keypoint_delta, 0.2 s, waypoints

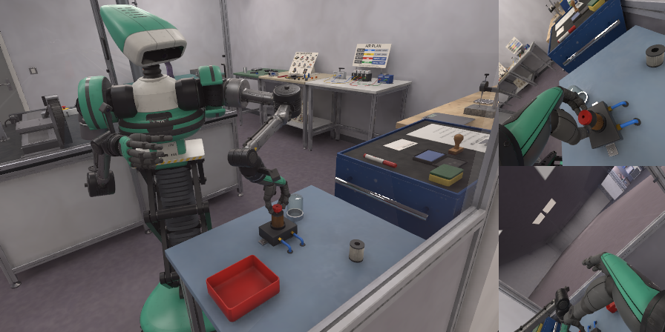R -244 259 751, 100 4 4, 4 -8 -100, 96, tips 15 -12 123, 21 106 124, 4 106 125, -13 107 122, -28 104 102. L 46 507 803, -1 100 0, -75 -1 -66, 27, tips 14 -26 124, 24 -69 125, 6 -65 124, -10 -43 56, -22 -42 50. Base. Camera 611, -3 41 91, 100 7 0

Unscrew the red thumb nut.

R500500500t500500500 L501500502480501516521501482t501506500i500497500m500492500r500501502l500501501 B500500500
